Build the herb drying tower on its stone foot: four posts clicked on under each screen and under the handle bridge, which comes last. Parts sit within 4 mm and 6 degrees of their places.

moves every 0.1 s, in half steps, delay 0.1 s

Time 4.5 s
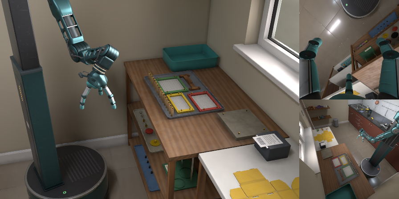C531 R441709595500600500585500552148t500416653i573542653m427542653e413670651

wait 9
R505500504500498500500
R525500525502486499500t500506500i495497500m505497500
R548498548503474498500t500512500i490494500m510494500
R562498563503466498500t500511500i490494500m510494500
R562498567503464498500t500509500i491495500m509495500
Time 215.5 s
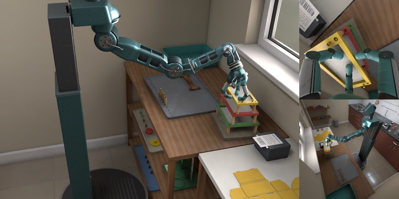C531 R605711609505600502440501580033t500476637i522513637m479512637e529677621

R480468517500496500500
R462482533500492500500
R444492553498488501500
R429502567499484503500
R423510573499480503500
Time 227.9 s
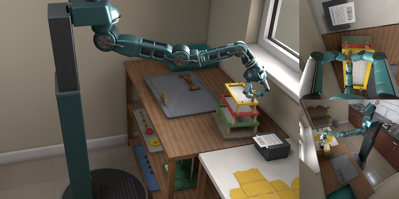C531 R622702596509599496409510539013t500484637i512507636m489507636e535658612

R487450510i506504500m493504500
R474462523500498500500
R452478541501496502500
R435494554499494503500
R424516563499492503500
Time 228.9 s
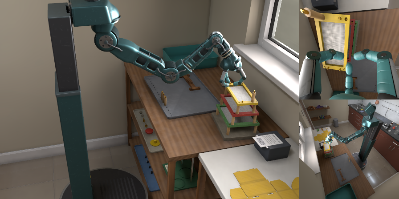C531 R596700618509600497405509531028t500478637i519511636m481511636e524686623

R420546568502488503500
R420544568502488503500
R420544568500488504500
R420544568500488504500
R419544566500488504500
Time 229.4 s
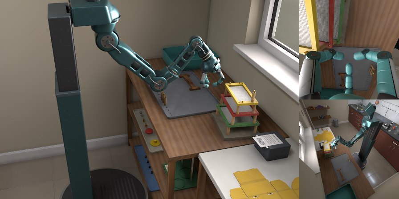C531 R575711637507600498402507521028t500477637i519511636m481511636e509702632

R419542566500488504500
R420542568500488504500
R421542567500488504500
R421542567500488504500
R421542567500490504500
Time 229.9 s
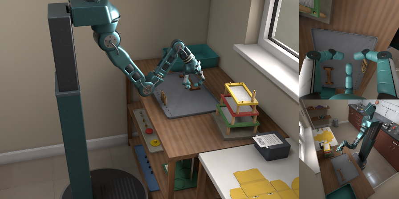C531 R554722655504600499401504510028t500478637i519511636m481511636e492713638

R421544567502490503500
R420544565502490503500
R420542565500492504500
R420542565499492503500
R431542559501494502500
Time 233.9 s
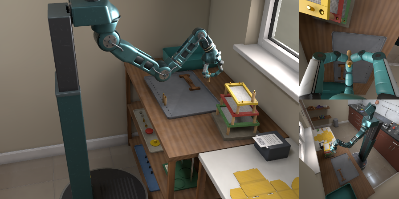C531 R582707656499600499401499515008t500488636i511507636m489506636e516691642

R589458462501506497500
R589458462500508500500
R586462464500506500500
R581468467501504497500
R563480473501504497500
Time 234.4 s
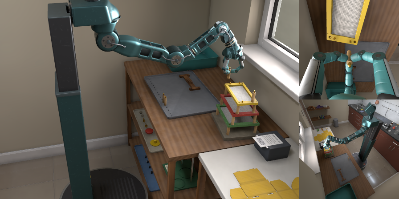C531 R605696646498600500402498521008t500488636i511507636m489506636e531668637

R545492482
R529506489
R516516495
R506514499
hold
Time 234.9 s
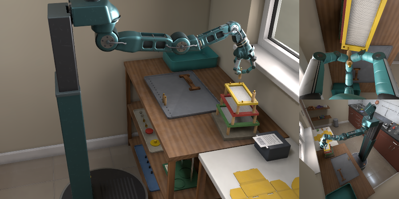C531 R616695641499600500403499522008t500488636i511507636m489506636e536651634

hold
R500500500
hold
hold
R503510501
R504520500499500503500t500517485m524487475
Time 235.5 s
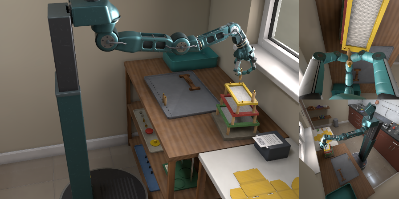C531 R616696641500600500403500522008t500488636i511507636m489506636e536652634

R503526501
R500524500501500502500
R500528500
R502528499
R500528500
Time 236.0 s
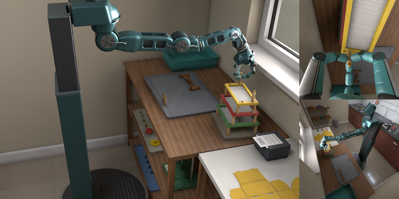C531 R617702641498600500403498522009t500488636i512507636m489506636e536650634

R500534500
hold
R500530500
R500514500
R500496500
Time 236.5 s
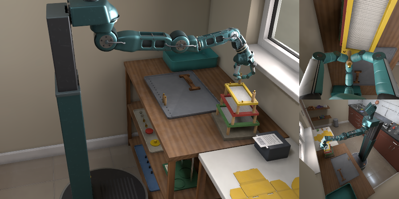C531 R617702641500600500403499522009t500488635i512507635m489506635e536650634

R502494499
R500494500
hold
hold
hold
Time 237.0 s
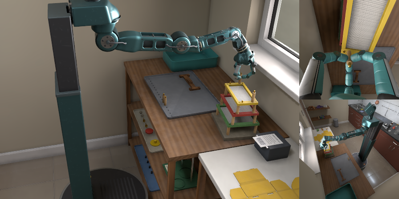C531 R616702641498600500403498522009t500488636i512507636m489506636e536651634

hold
R500502500t500510493i487492489m513492489
R500502500t500500499i499500500m501500500
Rt500499500i501500500m499500500
R500496500t500498500i501501500m499501500
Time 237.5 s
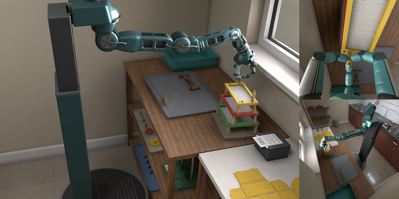C531 R616702641498600500403498522009t500488636i512507636m489506636e536651634

R500476500t500498500i502501500m498501500
R497454502t500497500i502501500
R487448506t500492500i507504500m493504500
R471462511i506503500
R452476518500498500500
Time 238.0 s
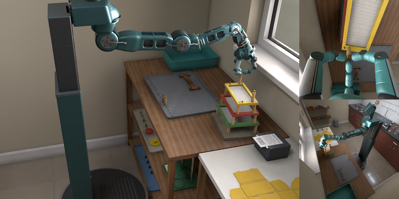C531 R616694641498600500403498522017t500483636i515509636m486508636e536650634

R437484524500496500500
R423502528500496500500
R416526531499494503500
R409546532499492503500
R409554532498492501500
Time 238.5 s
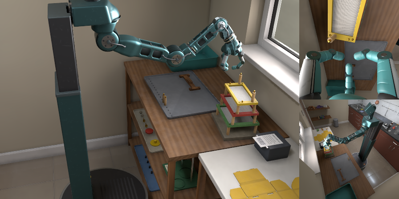C531 R599693648499600500402499519028t500478636i519511636m481511636e529672638

R410558534500492500500
R412558536501492502500
R412556533499492503500
R411556531498492501500
R409556532500492500500
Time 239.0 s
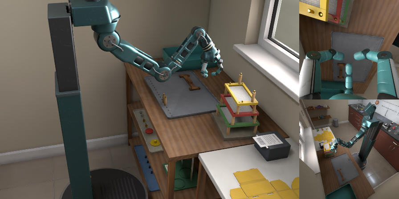C531 R575707657499600500401499512028t500478636i519511636m481511636e513695642

R410556534501492502500
R412554533501492502500
R412554533498492501500
R412556533498492501500
R412556533500492500500
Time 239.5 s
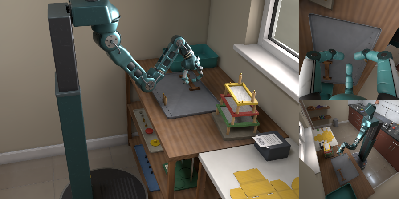C531 R552722665500600500400500505028t500478636i519511636m481511636e493710643

R412556533501492502500
R412556533501494502500
R419554529500494500500
R429550525
R449544520
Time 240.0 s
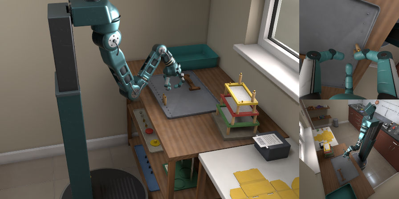C531 R529736674500600499400500498028t500478636i519511636m481511636e473720639

R468540513501498502500
R484528505
R494514501
hold
hold
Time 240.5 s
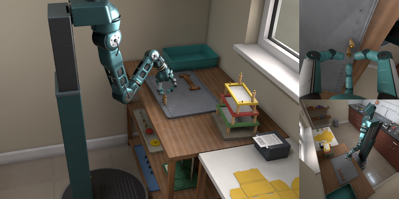C531 R521745677500600500400500497028t500478636i519511636m481511636e466722635

R500502500t500501500
R500518500t500505500i496498500m504497500
R500536500
R500540500t500504500i496498500
R500534500t500503500i496498500m504497500
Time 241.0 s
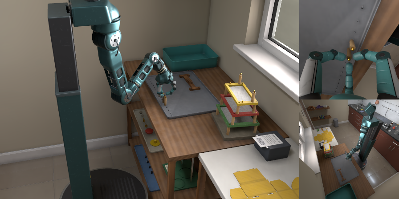C531 R521750677500600500400500497021t500482636i517510636m484509637e465723634

R500520500t500503500i496498500m504497500
Rt500503500i496498500m504497500
Rt500504500i496498500m505497500
R500498500t500504500i496498500m505497500
R500486500t500502498i495497497m505497496
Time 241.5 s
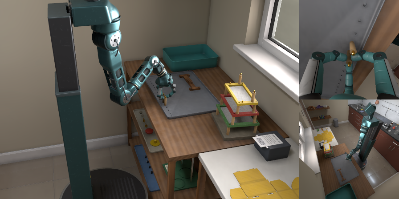C531 R521753677500600500400500497011t500486636i512507637m489507637e463723632

R502472499t500509492i486492487m514492486
R507448493t500516486i478487477m522487476
R515428486500502500500t500518485i476486475m523487475
R522424479500504500500t500517486i477486476
R532432471500504500500
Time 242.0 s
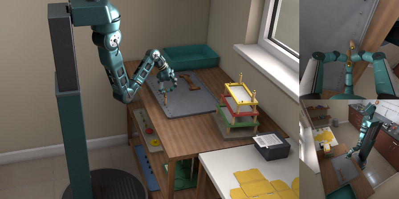C531 R523741675500600500400500498009t500487635i511506636m490506636e467722635

R548444459498508501500
R564454444498512501500
R572460434500514500500
R575462431500514500500
R575460431500516500500
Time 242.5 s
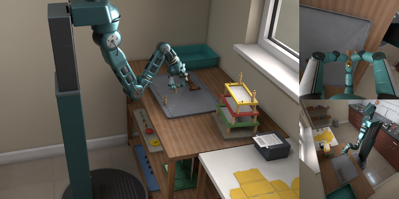C531 R538728662500600500400500507009t500487635i511506636m490506636e480718638

R576460432499518498500
R574460433497520499500
R574462433498520501500
R575462431500520500500
R575460431499520498500
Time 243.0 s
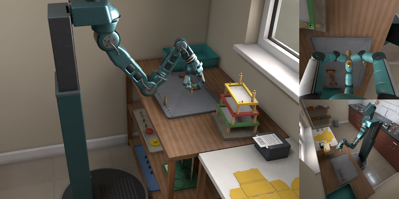C531 R557717644499600500403499524009t500487635i511506636m490506636e497710635

R575460431499522498500
R574460433499522498500
R574460433499520498500
R576460432499520498500
R575462431499520498500
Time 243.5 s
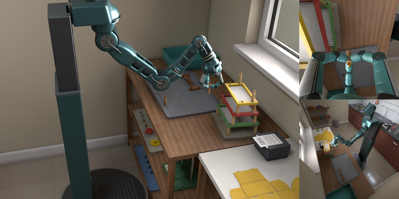C531 R577707625499600500409499542009t500487635i511506636m490506636e514698628

R575462431499518498500
R574462433499518498500
R574462433501516497500
R574466433501514497500
R571470436499514498500
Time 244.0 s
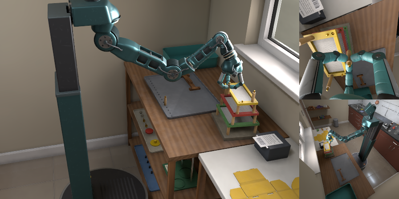C531 R597697607499600500417499556009t500487635i511506636m490506636e527680619

R559480447499510498500
R546492460499506498500
R530508477
R518516487499502498500
R507514496
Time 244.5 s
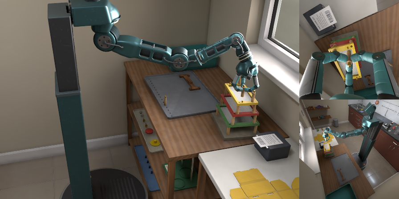C531 R609695595499600500421499561009t500487635i511506636m490506636e534662612

hold
hold
R500500500
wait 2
R500510500503500501500
R500520500506500501500
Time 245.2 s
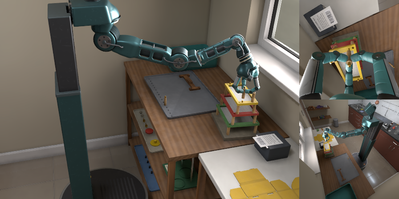C531 R609696595499600499421500562009t500487635i511506636m490506636e534662612

R500526500
R501526502
R501528502
R500528500
R498528501
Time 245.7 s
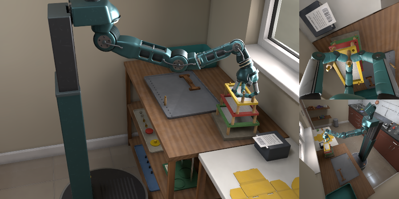C531 R610702595499600502421498562009t500487635i511507635m490506636e534664611

R500534500
R502534499500500504500
R500530500
R500514500
R500496500
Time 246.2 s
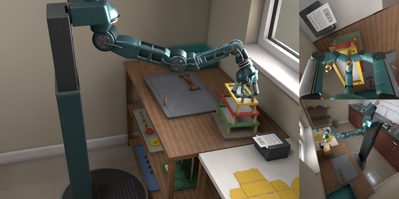C531 R609702595500600501421499562009t500487634i511507635m490506635e534664611

R500494500
R500494500
hold
hold
hold
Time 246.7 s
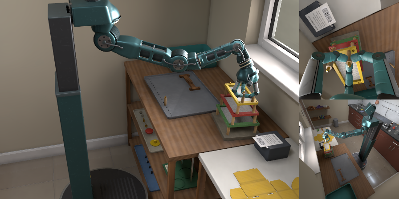C531 R609702595498600502421498562009t500487635i511507635m490506636e534663611

hold
hold
R502498499
hold
hold
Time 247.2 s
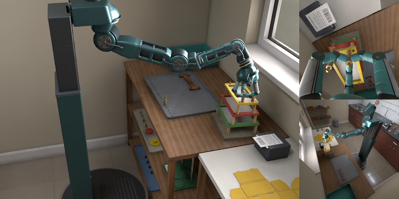C531 R610702595498600502421498562009t500487635i511507635m490506636e534663611

hold
R500502500t500509493i487492489m513492489
R500504500t500500499i499500500m501500500
Rt500499500i501500500m499500500
R500498500t500498500i501501500m499501500
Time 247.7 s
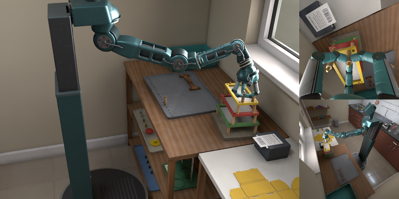C531 R610702595498600502421498562009t500487635i511507636m490506636e534663611

R498476501t500498500i502501500m498501500
R497454502t500497500i502501500m498501500
R491448508t500493501i506504500m493504500
R478460518500498500500
R459472537500494500500
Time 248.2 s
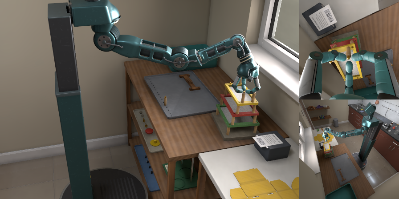C531 R609695595499600502421498562017t500482635i515509636m486508636e535661611

R441484550500492500500
R431508559501490502500
R425530562499488503500
R424546563499484503500
R425550565499484503500
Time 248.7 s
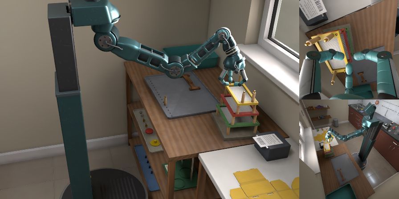C531 R594693608499600501417499555028t500478636i519511636m481511636e529677618

R425552565501484502500
R425552565500482500500
R424550563498482501500
R425550562499482503500
R425550562501482502500
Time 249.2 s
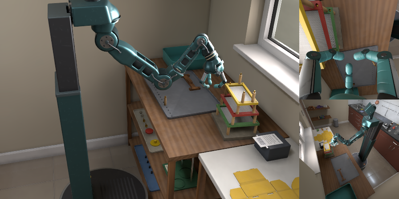C531 R575706625500600500409499542028t500478636i519511636m481511636e515697627

R427550564500482500500
R427550564500482500500
R427550564500482500500
R425550562501482502500
R425550562501482502500
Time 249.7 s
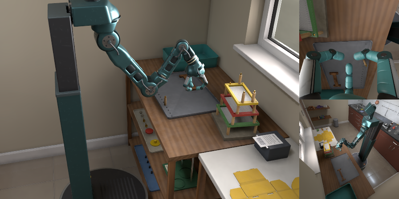C531 R555719642500600500403500526028t500478636i519511636m481511636e496711634

R425550562500484500500
R427548564500484500500
R427550564500486500500
R429550560500488500500
R436548553501490502500
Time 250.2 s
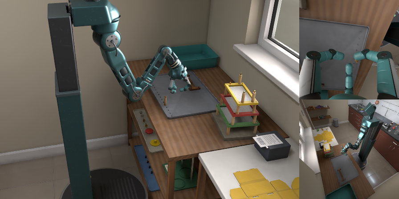C531 R536732659500600499401500512028t500478636i519511636m481511636e477719635

R447544544501492502500
R463540532
R478536518
R491522508
hold
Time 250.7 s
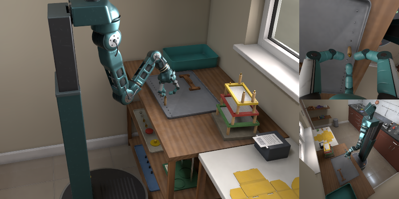C531 R524744670500600499400500506028t500478636i519511636m481511636e466722633

hold
hold
R498520501t500506500i496498500m504498500
R498540501
R498542501m504498500
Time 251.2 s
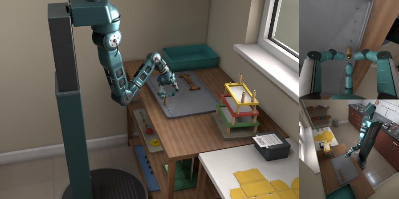C531 R523748670500600499400500506024t500481636i518510636m482510637e465723632

R498532501t500504500i496498500m504497500
R500518500i496498500m504497500
R500506500t500503500i496498500m504497500
Rt500504500i496498500m504497500
R500498500t500501500i500500501m501500500
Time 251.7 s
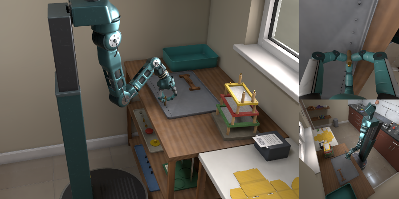C531 R523753670500600500400500506012t500486636i513507636m488507637e463723630

R500488500t500506495i491495493m510494492
R505474497t500513489i481489483m519489482
R529460489500502500500t500518484i476486474m524486474
R556452480500504500500t500517486i477486476m523487476
R575444473500508500500
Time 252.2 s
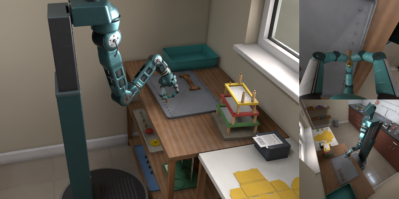C531 R527747669500600500400500507009t500488635i512507636m489506636e465723631

R581438471500510500500
R584436469500512500500
R584436469499514498500
R584436469499516498500
R583436468500516500500
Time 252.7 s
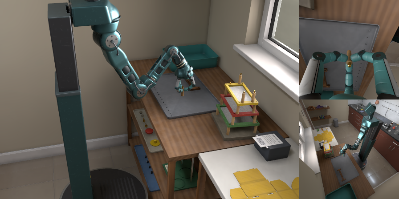C531 R548731661500600500402500517009t500488635i512507636m489506636e484716638

R583436468500516500500
R584436469499516498500
R584436469499516498500
R584436469500516500500
R584436469500514500500
